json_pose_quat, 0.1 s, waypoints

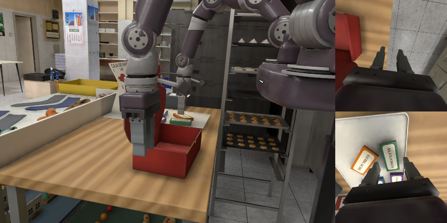R 433 -313 73, 0 -1 -100, -7 100 -1, 64. L 402 305 136, -6 1 -100, 6 100 0, 34. Base. Camera 237 790 347, 22 -94 -25, -97 -24 4
{"right": {"position": [0.433, -0.313, 0.073], "rotation": [0.000, -0.034, 0.999, -0.003], "gripper": 0.064}, "left": {"position": [0.402, 0.305, 0.136], "rotation": [0.031, -0.031, -0.999, -0.002], "gripper": 0.034}, "base": [0.000, 0.000, 0.000]}

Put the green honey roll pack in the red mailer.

{"right": {"position": [0.433, -0.310, 0.023], "rotation": [0.001, -0.034, 0.999, -0.003]}, "left": {"position": [0.403, 0.305, 0.135], "rotation": [0.037, -0.035, -0.999, -0.003]}}
